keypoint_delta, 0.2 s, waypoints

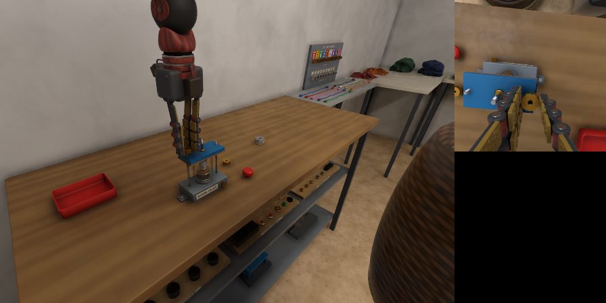R -98 252 483, 0 100 0, -63 0 -78, 24. Camera 409, 1 49 87, 100 -1 0

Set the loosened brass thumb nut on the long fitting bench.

R491486498492500488509500510
